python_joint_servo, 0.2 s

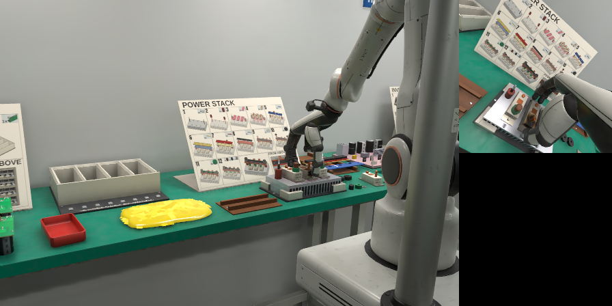R joints 24 3 126 34 26 -65, 558 -142 77, -1 0 -100, 100 1 -1, 81, tips 21 15 177, 33 118 178, 9 117 178, -14 57 93, -31 56 85. Torso joints 428. Base. Camera -399 670 398, 85 -48 -22, -49 -87 2
arm.servo_j([0.420, 0.058, 2.195, 0.598, 0.447, -1.140])
arm.gripper.move(0.081)
arm.move_thumb(0.021, 0.015, 0.177)
arm.move_index(0.033, 0.118, 0.178)
arm.move_middle(0.009, 0.117, 0.178)
arm.move_ring(-0.014, 0.057, 0.093)
arm.move_little(-0.031, 0.056, 0.085)
torso.move(0.428)
base.move(0.000, 0.000, 0.000)

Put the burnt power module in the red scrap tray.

arm.gripper.move(0.072)
arm.move_thumb(0.021, 0.020, 0.177)
arm.move_index(0.033, 0.113, 0.178)
arm.move_middle(0.009, 0.112, 0.178)
arm.move_ring(-0.014, 0.056, 0.094)
arm.move_little(-0.030, 0.056, 0.085)
